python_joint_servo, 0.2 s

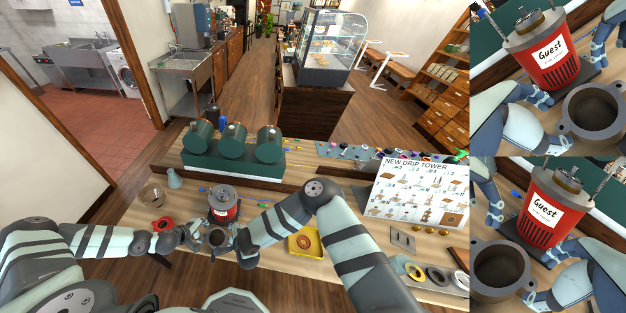R joints 89 -8 48 111 48 56 28, 359 76 860, -1 35 -94, 100 3 0, 48, tips 13 9 105, 20 69 105, 5 69 105, -9 34 55. L joints 60 71 64 130 -7 43 -75, 354 187 860, 0 -34 -94, -100 -2 1, 48, tips 13 -9 105, 20 -69 105, 5 -70 105, -9 -34 55. Torso joints 828. Base. Head 10 45. Camera 134 17 1563, 70 12 -71, 17 -98 0
right.servo_j([1.554, -0.142, 0.839, 1.942, 0.832, 0.985, 0.481])
right.gripper.move(0.048)
right.move_thumb(0.013, 0.009, 0.105)
right.move_index(0.020, 0.069, 0.105)
right.move_middle(0.005, 0.069, 0.105)
right.move_ring(-0.009, 0.034, 0.055)
left.servo_j([1.049, 1.238, 1.111, 2.265, -0.129, 0.744, -1.303])
left.gripper.move(0.048)
left.move_thumb(0.013, -0.009, 0.105)
left.move_index(0.020, -0.069, 0.105)
left.move_middle(0.005, -0.070, 0.105)
left.move_ring(-0.009, -0.034, 0.055)
torso.move(0.828)
base.move(0.000, 0.000, 0.000)
head.move(0.176, 0.784)

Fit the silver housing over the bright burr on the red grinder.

right.servo_j([1.521, -0.160, 0.791, 1.904, 0.766, 1.001, 0.446])
right.gripper.move(0.033)
right.move_thumb(0.013, 0.018, 0.105)
right.move_index(0.020, 0.060, 0.105)
right.move_middle(0.005, 0.060, 0.105)
left.servo_j([1.012, 1.214, 1.090, 2.219, -0.200, 0.720, -1.344])
left.gripper.move(0.033)
left.move_thumb(0.013, -0.018, 0.105)
left.move_index(0.020, -0.060, 0.105)
left.move_middle(0.005, -0.061, 0.105)
